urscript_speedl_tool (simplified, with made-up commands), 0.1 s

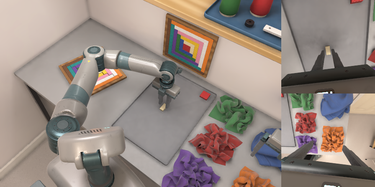R 452 891 329, 0 100 0, 72 0 -70, 128. L 112 1125 747, 0 100 0, 80 0 -60, 31. Camera 1172, -1 81 59, 100 1 0

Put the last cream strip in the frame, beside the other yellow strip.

right: speedl(in_tool([0.000, 0.000, 0.000, 0.00, 0.00, 0.00]), a=5)
right: rq_move(0)
left: speedl(in_tool([0.009, 0.004, 0.039, 0.00, 0.00, 0.00]), a=5)
left: rq_move(194)
